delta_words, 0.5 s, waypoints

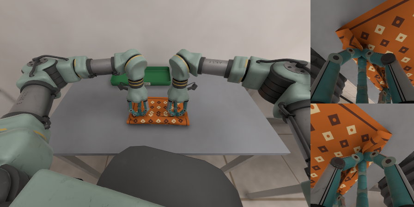R 96 468 347, 0 98 -19, 1 -19 -98, 0, tips 0 -5 147, 7 6 147, -9 5 145. L -75 467 347, 0 98 -19, -1 19 98, 1, tips 0 6 146, 7 -6 146, -8 -5 144. Camera 519, 0 76 66, 100 0 0

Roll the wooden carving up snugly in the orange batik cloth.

R left 1 down 30 away 29 tipnear 9 open 26t500524483i472482476m526485480 L down 29 away 29 tipnear 9 open 23t500476484i472518477m524514481
